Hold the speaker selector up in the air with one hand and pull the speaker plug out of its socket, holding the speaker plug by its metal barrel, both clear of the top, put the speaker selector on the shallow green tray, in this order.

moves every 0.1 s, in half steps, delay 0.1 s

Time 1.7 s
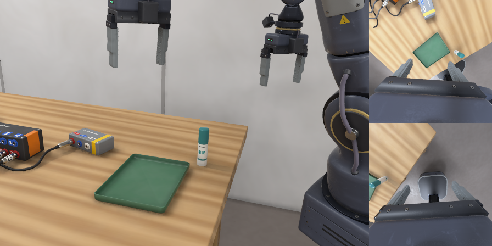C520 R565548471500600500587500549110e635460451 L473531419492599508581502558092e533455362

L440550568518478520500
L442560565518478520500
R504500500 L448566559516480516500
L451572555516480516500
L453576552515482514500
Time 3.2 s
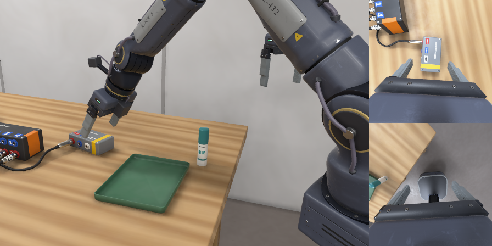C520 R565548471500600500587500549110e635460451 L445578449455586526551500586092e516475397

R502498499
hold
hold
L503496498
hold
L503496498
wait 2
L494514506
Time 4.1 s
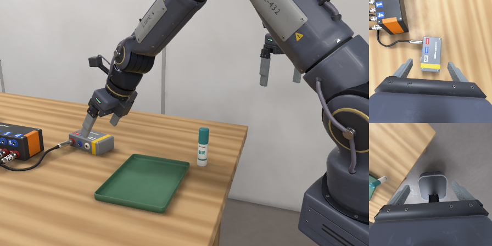C520 R565548471500600500587500549110e635460451 L445578449455585526551500586092e516474396

L483532510
L476544514500498500500
L476544514
L483536510
L490524506
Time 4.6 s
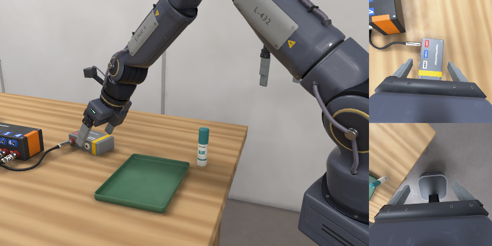C520 R565548471500600500587500549110e635460451 L440588452455586526550500586092e511484401

L497508502
L501500502
hold
L502498499500500500460
L502498499500500500460
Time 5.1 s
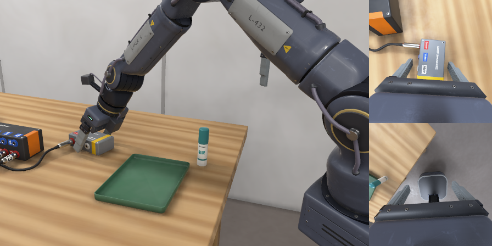C520 R565548471500600500587500549110e635460451 L439590453455586526550500586092e510485402

L502498499500500500460
hold
hold
L502496499500500500460
L502496499500500500460
L502496499500500500490
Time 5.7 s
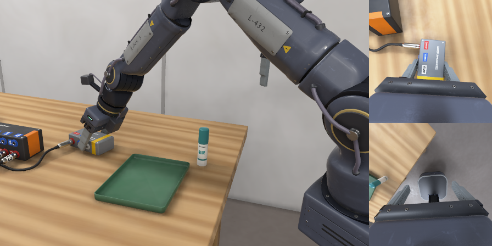C520 R565548471500600500587500549110e635460451 L439590453456586526551500586063e510486402

R497498495501498502460 L503492498500500500490
R489498488500496504460 L505482497500500500490
R476498481499492507460 L517472493
R466498476499488510460 L531468485
R452494467499486514460 L547468474
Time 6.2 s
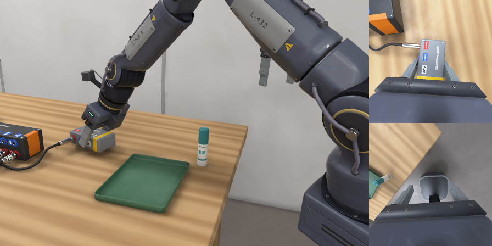C520 R560548467496600500584504554076e633460451 L442586451456586526551500586063e512481400

R443492461500482516460 L564472462
R437490457499480519462 L577470454500502500500
R430486452498478522500 L585464452500506500500
R430480452498478522500 L588454453500514500500
R430478452499478519500 L585446455500524500500
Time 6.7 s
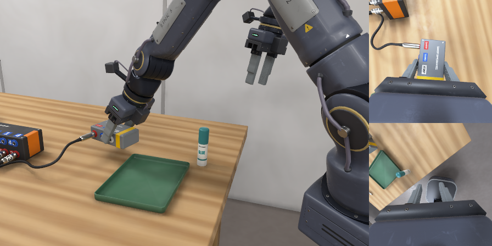C520 R542545456479598496571518568032e628462450 L462577440457586529555500583063e525465392

R432478453499480519500 L579440458500530500500
R439478456499482519500 L573442463500534500500
R446476461500484516500 L565446468500538500500
R451476466499484514500 L559448471500540500500
R453476465499484514500 L556448473500538500500
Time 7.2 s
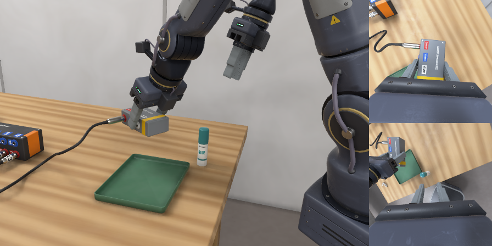C520 R525539445466594491555527579032e621465449 L480563430468586541578499562063e531456363

R454476466499486514500 L554450474498538501500
R454474466499486514500 L554450474498540501500
R454474466499484514500 L554448474500540500500
R457474469499484514500 L552450478502538499500
R461474471499486514500 L550450479503538501500
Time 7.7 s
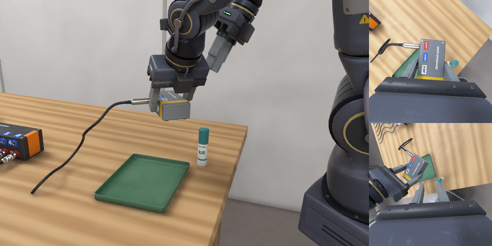C520 R512533436457589485539534585032e615468448 L494551423484586549595500531063e545452348

R465474474499486514500 L548450480501540502500
R470474475499486514500 L549448477500540500500
R476474481501486513500 L546448479500540500500
R482472485501486513500 L541448479500538500500
R490476490499488510500 L536452482500536500500
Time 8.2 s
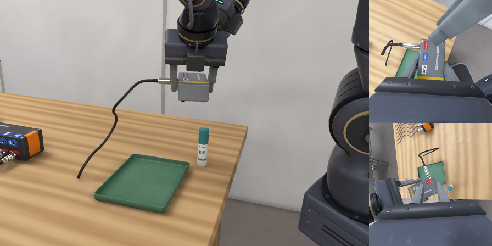C520 R504526431449583478523538590032e612470449 L506538417502586551600500496063e557451341

R494478494499494507500 L529458486502532499500
R499484498 L520468491502524499500
hold
hold
L502498499501500502500
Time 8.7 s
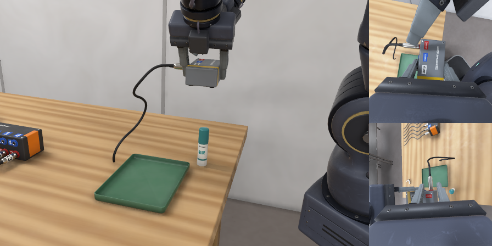C520 R503523430447581477520539590032e612470449 L510532415511586551598499480063e559451339

hold
R503498498 L503496498
hold
hold
R506498499
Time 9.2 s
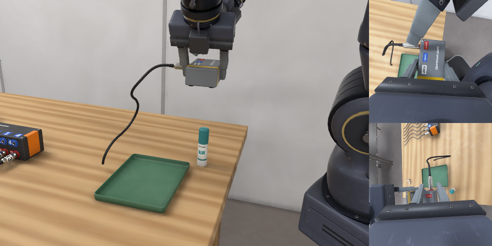C520 R503523430447581477520539590032e612470449 L510532415511586551598500480063e559451339

R506496499
hold
hold
hold
hold
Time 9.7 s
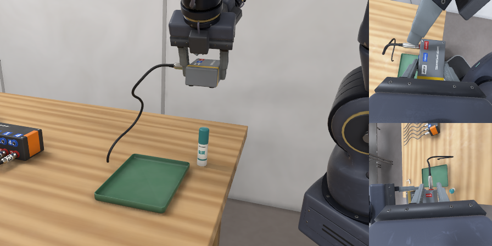C520 R503523430447581477520539590032e613470449 L510532415511586551598500480063e559451339

hold
hold
hold
hold
hold
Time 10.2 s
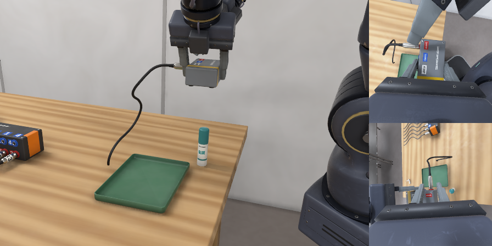C520 R503523430447581477520539590032e612470449 L510532415511586551598500480063e559451339

hold
hold
hold
hold
hold
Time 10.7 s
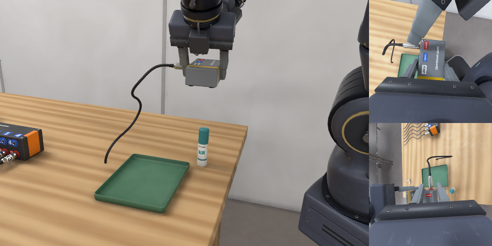C520 R503523430447581477520539590032e612470449 L510532415511586551598500480063e559451339

hold
hold
hold
hold
hold
R492512493498498501500
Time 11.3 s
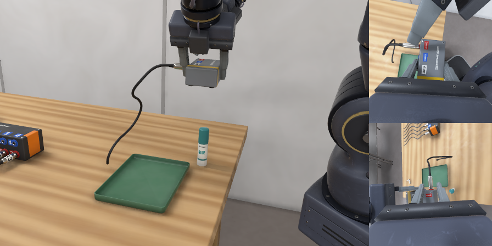C520 R503523430447581477520539590032e612470449 L510532415511586551598500480063e559451339

R482526489497498499500
R477534488
R480530488
R485524490
R492518493
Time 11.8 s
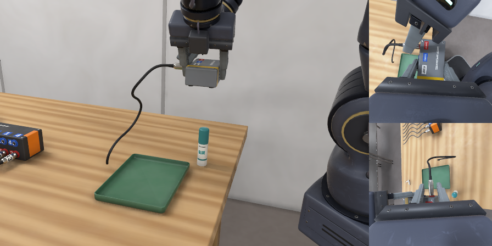C520 R497531427448581475519540590032e606474448 L510532415511586551598500480063e559451339

R496508497
hold
hold
R504498500500498500468
hold
hold
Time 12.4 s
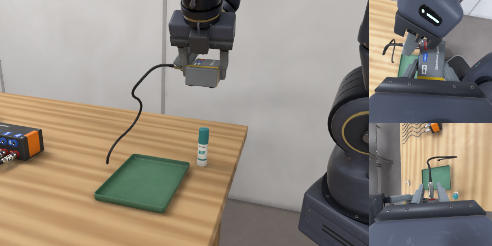C520 R497532427448581475519540590031e605475448 L510532415511586551598500480063e559451339

hold
hold
hold
R502498499
R496496500501502502500 L503498501500504500500
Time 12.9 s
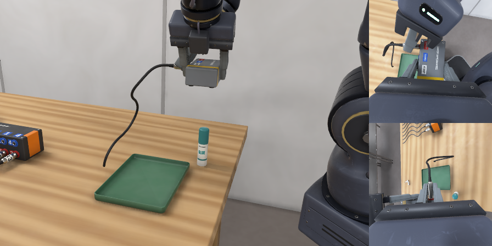C520 R497532427448581475519540590013e605475448 L510532415511586551598500480063e559451339

R489496501 L503498501499506498500
R485498502500502504500 L503498501501508497500
R481498504 L507498501500510496500
R477498504 L512498500500510496500
R473498506 L513498499500510496500
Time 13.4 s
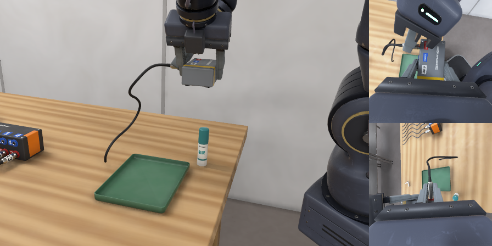C520 R494532428448581475519540590013e602477447 L508532415512586550598500478063e557451340

R467496507501502506500 L513498499500510496500
R463496507
R464498504
R470500503
R482498505
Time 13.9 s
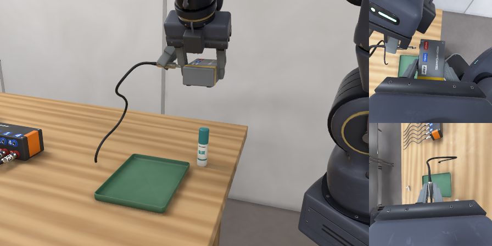C520 R485532429446580476519540590013e595484445 L509532415516585549596497474063e556451341

hold
hold
R503498498
hold
hold
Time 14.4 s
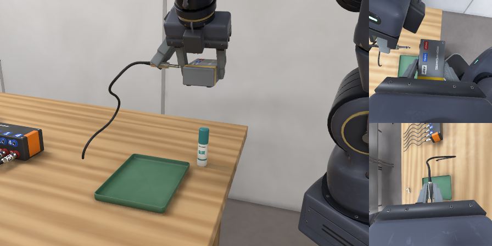C520 R483532430445580476519540590013e594485444 L509532415516585549596497474063e556451341

hold
hold
hold
hold
hold
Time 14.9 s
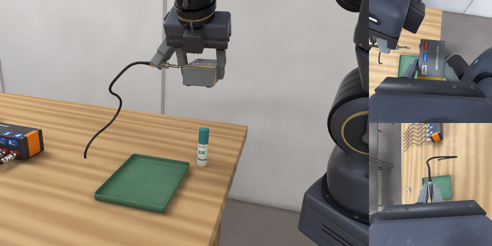C520 R483532430445580476519540590013e594485444 L509532415516585549596497474063e556451341

hold
hold
hold
hold
hold
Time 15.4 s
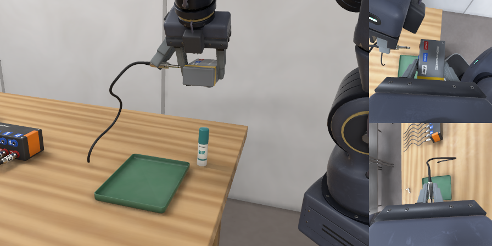C520 R483532430445580476519540590013e594485444 L509532415516585549596497474063e556451341

hold
hold
hold
hold
hold
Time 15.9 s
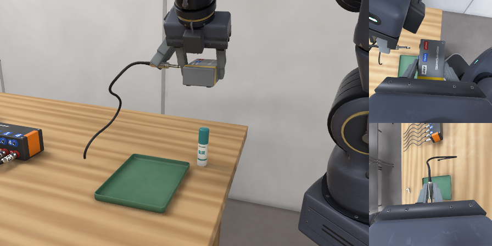C520 R483532430445580476519540590013e594485444 L509532415516585549596497474063e556451341

hold
hold
R506504531508502498500 L479504496
R509516561516506496500 L455512489501500502500
R511538585521508493500 L435534486501498502500
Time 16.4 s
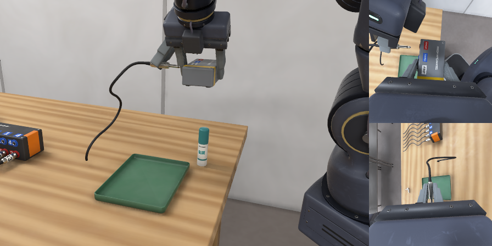C520 R484533434446582480520536591013e594485445 L506533414516585550596498473063e553451343

R512558590523508492500 L430554486
R510574584524508493500e492526518 L436570488501498502500
R510584575522508494500e491528517 L445578487499498503500
R509592561519506494500 L455586489500498504500
R510600554519506494500 L460594490
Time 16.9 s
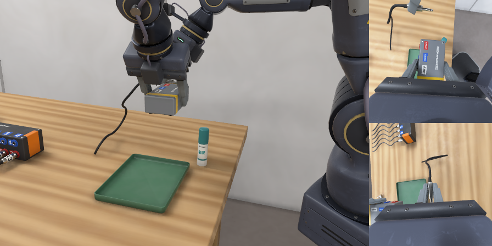C520 R486552456451587500529516594013e592492448 L489550412514586550597499475063e535455353

R508604543519506494500 L468598493501498502500
R508602535518506495500 L475596493
R507598524514504497500 L485592494
R505584513 L492580498499498503500
R506570506504502500500 L498566497
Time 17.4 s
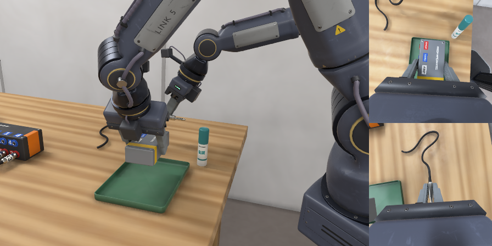C520 R487577465456589514533501594013e587499448 L481575410513585551597500475063e519463359

R504556503 L502552499
R502540499 L502536499
R503526501 L502526499
R503514498 L503512498
hold
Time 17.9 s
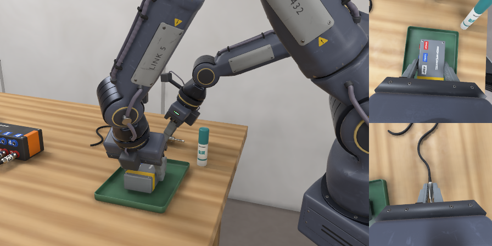C520 R487591466456588516534500594013e584507447 L481589410512586550597500476063e510471361

hold
hold
R502498499500500500528 L503498501500500500523
hold
hold
hold
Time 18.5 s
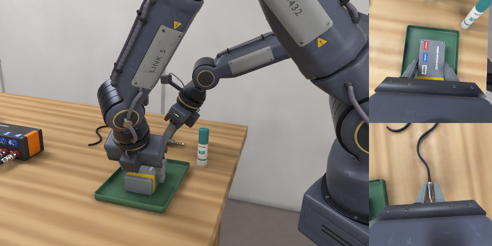C520 R487592466456588516534500594032e584507447 L481589410512586550597500476076e510471361

hold
hold
R504494500 L501494497
R512478498 L500478488
R521456493 L497460479
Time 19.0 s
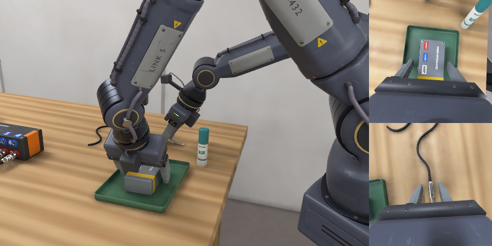C520 R488590466456588516534500594041e585505447 L480587409512586550597500476086e511470361

R528432489 L497436470
R533418489 L495420466
R529412491 L495414471
R523416492 L496418477
R516432496 L497434483
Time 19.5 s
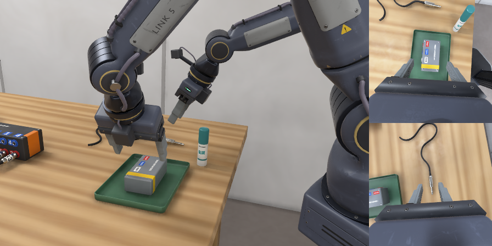C520 R494572464456588516534499594041e592491447 L479570402511586550597501476086e521462357

R510454497 L501454490
R503478498 L501476497
R502492499
hold
hold
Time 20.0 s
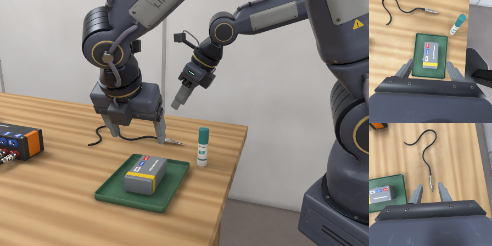C520 R496564463456588516534499594041e595485446 L478562401512586550597500476086e528458354

hold
hold
hold
hold
hold
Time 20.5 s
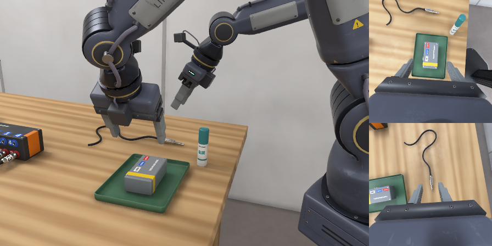C520 R496564463456588516534500594041e595485446 L478562401512586550597500476086e527458354

hold
hold
hold
hold
hold
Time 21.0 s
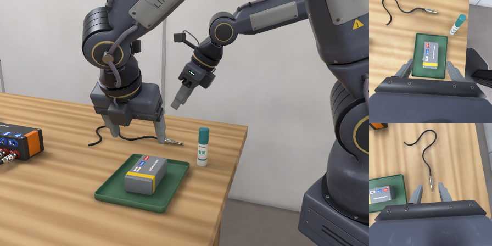C520 R496564463456588516534500594041e595485446 L478562401512586550597500476086e527458354

done
